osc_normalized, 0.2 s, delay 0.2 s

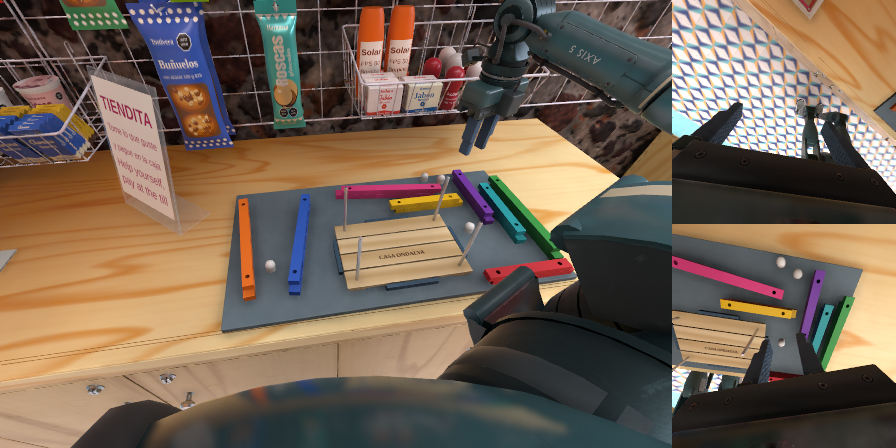R 372 -555 176, 1 1 -100, -4 -100 -1, 34. L 420 419 337, 0 0 -100, 0 -100 0, 110. Base. Head -34 46. Camera 97 -45 476, 58 -39 -71, -56 -83 0

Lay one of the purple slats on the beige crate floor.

[-0.009, -0.116, -0.109, 0.004, -0.010, -0.181, 0.37, 0.000, 0.000, 0.000, 0.000, 0.000, 0.000, -1.00, 0.000, 0.000, 0.000, 0.000, 0.000]
